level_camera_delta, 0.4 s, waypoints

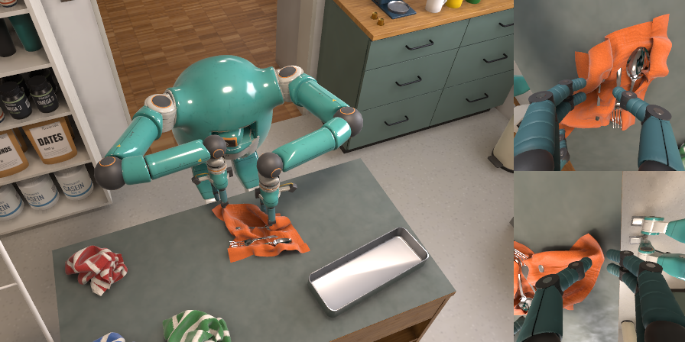R -124 1198 913, 3 100 -8, -32 8 94, 21, tips 0 -19 146, 12 18 147, -12 18 147. L 29 1168 832, 0 100 1, 16 1 -99, 38, tips 0 28 145, 12 -27 147, -12 -27 147. Base. Camera 2101, -1 76 66, 100 1 0

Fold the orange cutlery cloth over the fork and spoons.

R499474487504500502499t500500500i500501500m500500500 L514502520500491500479t500490500i500511500m500511500 B500500500
